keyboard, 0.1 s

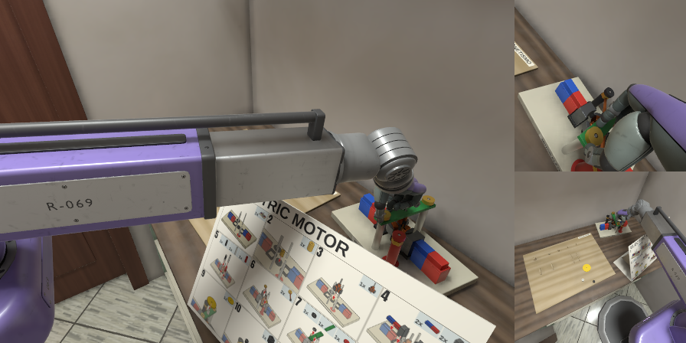R 263 450 488, 1 100 -1, 71 0 70, 12, tips 16 26 122, 15 70 123, 6 37 87, -8 31 78, -18 32 71. Base. Camera 584, -2 57 82, 100 3 0

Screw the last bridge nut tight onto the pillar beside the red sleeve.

> x4 thumb 0 -2 0 index 0 -1 0
